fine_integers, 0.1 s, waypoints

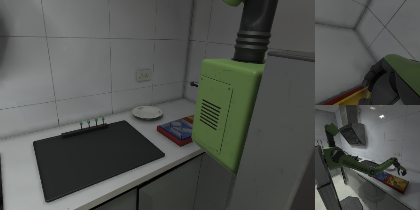R 667 -452 105, 0 0 -100, 72 -69 0, 22, tips 15 28 124, 24 66 125, 6 65 125, -10 40 66. Base. Camera -238 377 550, 81 -45 -36, -47 -88 6
66680,-45155,10509,28877,12338,28,2195,1513,2837,12444,2405,6567,12529,596,6497,12518,-1003,4024,6600,0,0,0

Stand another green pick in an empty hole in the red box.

66764,-45004,10501,28871,12341,9,2303,1424,2942,12448,2407,6561,12531,594,6502,12515,-1005,4023,6609,4,0,1588
